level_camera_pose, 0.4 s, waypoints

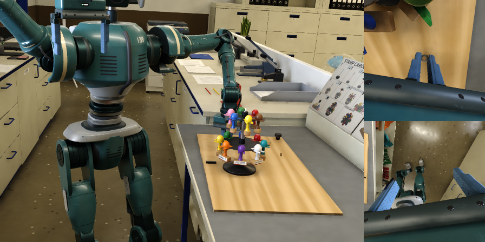R -239 141 1002, 0 100 0, -80 0 -60, 110. L 211 574 1543, 0 100 0, -93 0 36, 14. Base. Camera 621, 2 30 95, 100 -5 0
R440535501500600500420500440110 L553644636500600500407500536014 B500500500

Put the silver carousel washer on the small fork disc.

L558604631500600500400500501000
